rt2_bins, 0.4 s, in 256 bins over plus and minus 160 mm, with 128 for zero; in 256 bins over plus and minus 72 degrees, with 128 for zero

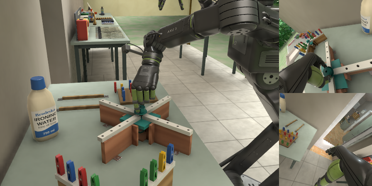R 353 -383 383, 0 0 -100, 100 0 0, 96, tips 15 -12 123, 21 106 124, 4 106 125, -13 107 122, -28 104 102. L 515 313 112, 0 0 -100, -33 -94 0, 13, tips 16 -27 124, 15 -67 125, 6 -45 63, -10 -43 56, -22 -42 51. Base. Camera 506 1062 464, 1 -93 -38, -100 -1 0

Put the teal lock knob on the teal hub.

0 128 129 128 128 128 128 0 128 128 128 128 128 128 128 128 128 128 128 128 128 128 128 128 128 128 128 128 44 255 127 127 129 128 128 128 128 128 128 128 128 128 128 128 128 128 128 128
